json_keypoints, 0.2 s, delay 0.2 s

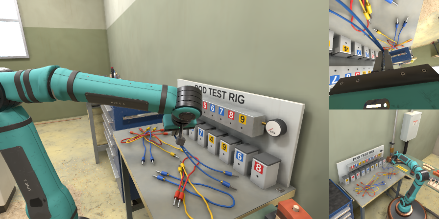R 441 -159 188, 39 59 -71, -83 56 0, 4. Camera -59 -607 479, 68 68 -28, 70 -71 -2
{"arm": {"points": [394.1, -229.9, 272.5, 451.3, -166.0, 187.7, 431.4, -152.5, 187.8]}}

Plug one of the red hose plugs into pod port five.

{"arm": {"points": [336.0, -151.3, 182.6, 403.7, -106.1, 93.8, 390.6, -90.9, 93.8]}}
